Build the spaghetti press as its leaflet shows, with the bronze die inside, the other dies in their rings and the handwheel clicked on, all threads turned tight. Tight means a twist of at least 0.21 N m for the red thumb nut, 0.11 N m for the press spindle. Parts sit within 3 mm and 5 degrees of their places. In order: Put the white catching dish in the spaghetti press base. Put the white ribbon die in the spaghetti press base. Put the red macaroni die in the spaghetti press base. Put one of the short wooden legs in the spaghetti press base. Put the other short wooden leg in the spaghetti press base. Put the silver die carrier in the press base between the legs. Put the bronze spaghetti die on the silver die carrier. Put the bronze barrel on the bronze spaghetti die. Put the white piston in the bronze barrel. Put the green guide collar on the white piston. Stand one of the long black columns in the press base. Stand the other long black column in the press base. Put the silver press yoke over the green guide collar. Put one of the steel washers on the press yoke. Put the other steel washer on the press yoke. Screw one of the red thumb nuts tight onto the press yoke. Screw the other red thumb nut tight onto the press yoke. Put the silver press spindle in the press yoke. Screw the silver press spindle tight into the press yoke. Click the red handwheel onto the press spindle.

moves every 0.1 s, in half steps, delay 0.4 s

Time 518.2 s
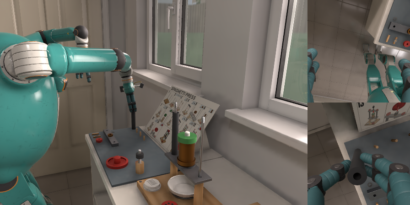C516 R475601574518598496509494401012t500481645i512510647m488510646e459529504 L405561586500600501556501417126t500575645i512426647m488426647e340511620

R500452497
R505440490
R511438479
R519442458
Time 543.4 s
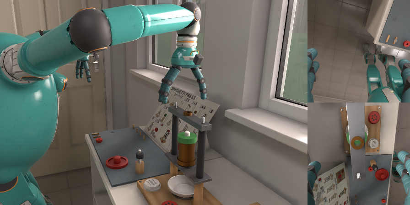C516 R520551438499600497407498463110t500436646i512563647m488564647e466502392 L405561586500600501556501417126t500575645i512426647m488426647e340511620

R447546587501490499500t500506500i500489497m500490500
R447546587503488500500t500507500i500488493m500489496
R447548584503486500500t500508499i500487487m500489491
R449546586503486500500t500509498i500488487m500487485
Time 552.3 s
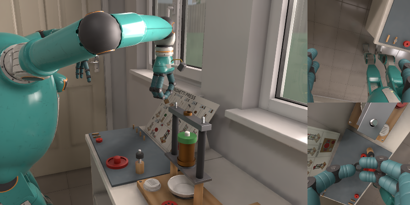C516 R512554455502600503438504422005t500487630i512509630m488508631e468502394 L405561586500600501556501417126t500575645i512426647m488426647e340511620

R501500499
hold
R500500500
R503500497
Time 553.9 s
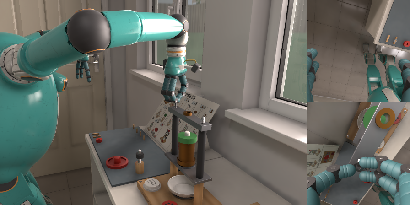C516 R519556445504600504437506422005t500487630i512509630m488508631e464502390 L405561586500600501556501417126t500575645i512426647m488426647e340511620

R500514500
hold
hold
hold
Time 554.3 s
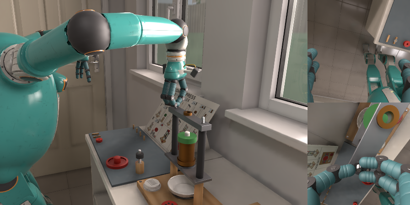C516 R519560445504600504437506422004t500487630i512509631m488507630e464503390 L405561586500600501556501417126t500575645i512426647m488426647e340511620

R500498500t500504498i500498499m500498500
Rt500500498i500503499m500504500
R500496500t500495500i500508500m500509500
R500494500t500493501i500509500m500511500
R500478500t500494500
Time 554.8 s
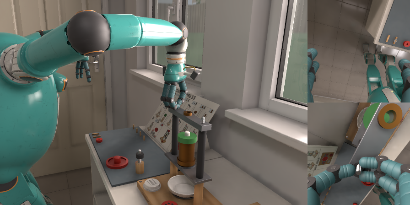C516 R519560445504600504437506422005t500487630i512509631m488507631e464503390 L405561586500600501556501417126t500575645i512426647m488426647e340511620

R500464500
R495464507
R485476516
R468494536
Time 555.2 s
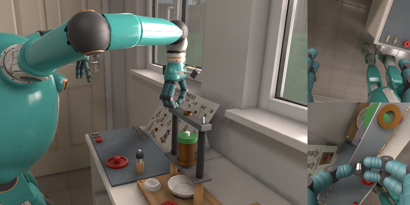C516 R519558445504600504437506422019t500481630i512517631m488517630e464503390 L405561586500600501556501417126t500575645i512426647m488426647e340511620

R453508555500502500500
R441526566500506500500e511498515
R434538572500508500500
R432544574501512501500
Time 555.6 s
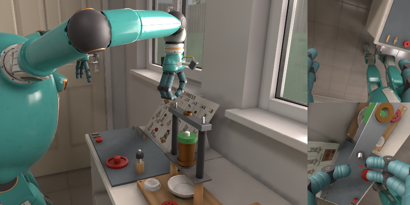C516 R514553450504600504437506422022t500480629i512519631m488519631e465502391 L405561586500600501556501417126t500575645i512426647m488426647e340511620

R432550574500514503500
R431550572500516503500
R434550572500516500500
R432548571500516500500e538516555
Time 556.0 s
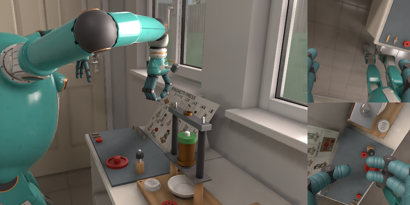C516 R502560464505600504433506426022t500480629i512519631m488519631e468503395 L405561586500600501556501417126t500575645i512426647m488426647e340511620

R432550571501516501500
R434548572501516501500
R434548572501516501500
R431550572500516500500
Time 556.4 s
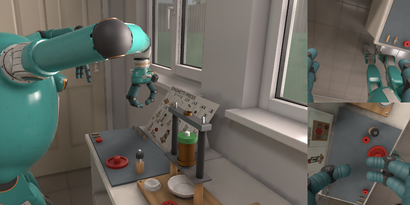C516 R488571480504600503424505435022t500480629i512519631m488519631e477507405 L405561586500600501556501417126t500575645i512426647m488426647e340511620

R432548571500516500500
R432548571501516501500e520532598
R434548572501516501500
R434546572501516501500
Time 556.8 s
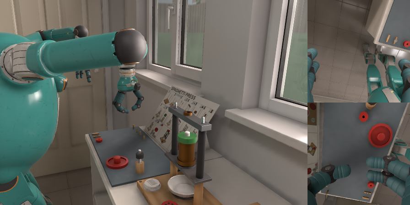C516 R474582496504600502417505444022t500480629i512519631m488519631e485514423 L405561586500600501556501417126t500575645i512426647m488426647e340511620

R431546572499516501500
R432548571499514501500
R434548572501514501500
R432550571503510500500e472540597
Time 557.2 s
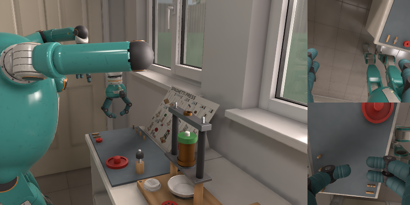C516 R460592512504600502411504454022t500480629i512519631m488519631e488522445 L405561586500600501556501417126t500575645i512426647m488426647e340511620

R432550571503506500500
R435550571
R441550563
R454540551500500500500
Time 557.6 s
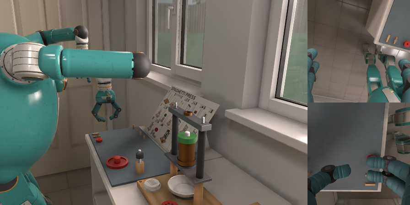C516 R443605530504600501407504463022t500480629i512519631m488519631e484531467 L405561586500600501556501417126t500575645i512426647m488426647e340511620

R468528536
R484516518
hold
R500500500
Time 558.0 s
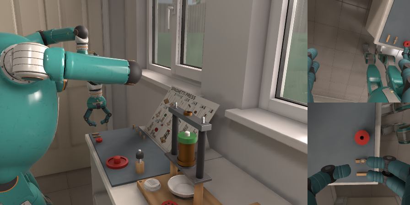C516 R433613541504600500407503464022t500480629i512519631m488519631e475539484 L405561586500600501556501417126t500575645i512426647m488426647e340511620

hold
R500502500
R500518503501500501500
R501534504
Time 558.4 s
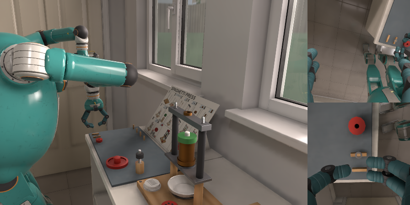C516 R431615544504600501407504464022t500480629i512519631m488519631e473541487 L405561586500600501556501417126t500575645i512426647m488426647e340511620

R501544504
R503548503
R501544501
R501532501503500500500
R500518500
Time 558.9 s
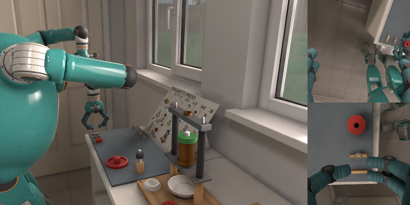C516 R431620544503600501407503464022t500480629i512519631m488519631e472545486 L405561586500600501556501417126t500575645i512426647m488426647e340511620

hold
hold
hold
Rt500506500i500495500m500495500
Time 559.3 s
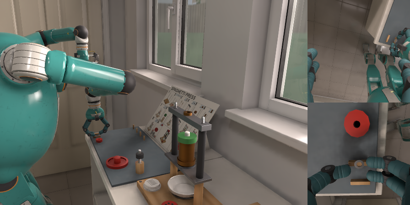C516 R431629544503600502407503464022t500480629i512519631m488519631e471549486 L405561586500600501556501417126t500575645i512426647m488426647e340511620

hold
Ri500495500m500495500
Rt500503500i500495500m500495500
Rt500502500i500495500m500495500
Rt500503500i500495500m500495500
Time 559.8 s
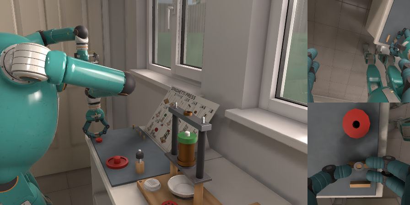C516 R431629544503600502407504464013t500485629i512515631m488515631e471549486 L405561586500600501556501417126t500575645i512426647m488426647e340511620

Rt500503500i500495500m500495500
Rt500504500i500495500m500495500
Rt500500499i500499499m500499499
Rt500502498i500498498m500498498
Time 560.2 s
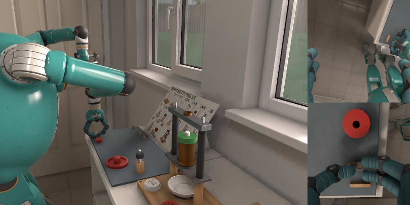C516 R431629544503600502407504464005t500487630i512510631m488510631e471549486 L405561586500600501556501417126t500575645i512426647m488426647e340511620

Rt500503497i500497498m500498498
hold
R500496500t500504497m500497498
R500488500t500504498i500497498
R500482500
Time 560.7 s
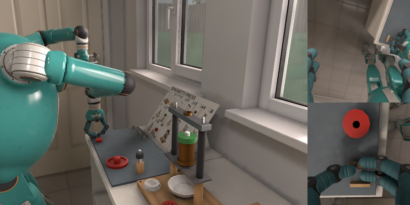C516 R431629544503600502407504464005t500487630i512509631m488509631e471549486 L405561586500600501556501417126t500575645i512426647m488426647e340511620

R501480499
R505472493
R511458482e519466488
R523446465e529458470
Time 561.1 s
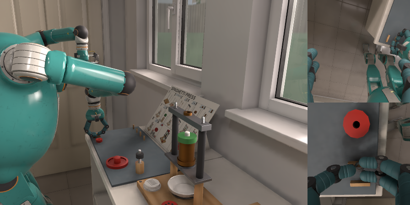C516 R431627544503600502407504464005t500487630i512509631m488509631e471548486 L405561586500600501556501417126t500575645i512426647m488426647e340511620

R535442446
R545444428
R554450417
R557454414497500500500
